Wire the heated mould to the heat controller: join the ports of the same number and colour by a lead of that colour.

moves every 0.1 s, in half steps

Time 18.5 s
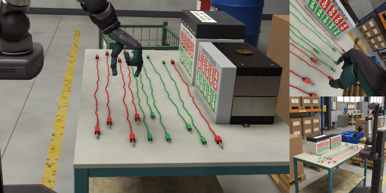C521 R491603564496598480599506511033t515511625i515575626m506544574r490540566l479539560e402506616

R634532443474498507500t500509500i500492500
R633530442472498502500t500509500i500494500
R631530443470498498500t500510500i500496500
R628532443468498494500t500501499i500497499
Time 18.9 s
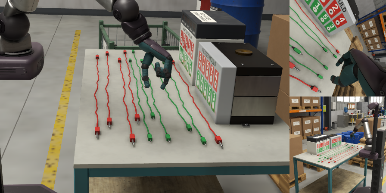C521 R514609554495594465599510511018t515522625i515567626m506543574r490540566l479539560e421517611

R627534445465498492500t500511497i501486496m500500499r500500499l500501499
R624536445463498488500t500505500i500499500m500500501r500499500l500501500
R619544451460498485500t501512498i501491498m500500499r500500499l500500499
R611554458462498483500t502521494i503483494m500500497r500500497l500500498
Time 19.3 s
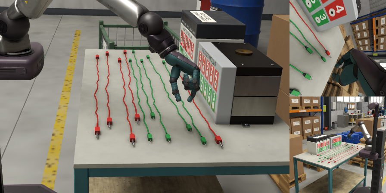C521 R535615545501585447599506511005t516531623i516559624m506543574r490540566l479539559e437530610

R594572472466498485500t499499501i499504501m500501500r500500501l500499500
R575586482469498487500t499493502i498511503m500500501r500500501l500500501
R554588495476500491500
R536578501482500493500
